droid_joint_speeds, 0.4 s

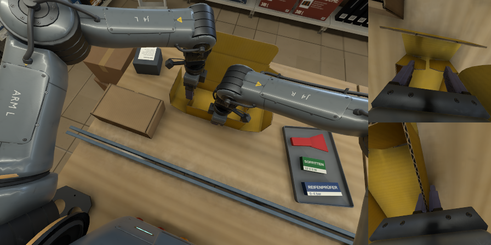R joints 105 9 -118 92 -64 14 82, 484 -30 877, 0 0 -100, -100 -2 0, 7. L joints 108 16 -115 81 -72 20 64, 562 107 947, 1 -1 -100, 100 1 1, 74. Torso joints 358. Base. Camera 214 19 1466, 34 12 -93, 34 -94 0

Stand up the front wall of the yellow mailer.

[0.00, -0.01, 0.00, -0.02, 0.00, 0.01, -0.01, 0.68, 0.00, -0.01, 0.00, -0.02, 0.00, 0.01, -0.01, 0.21, 0.000, 0.000, 0.000, 0.000]
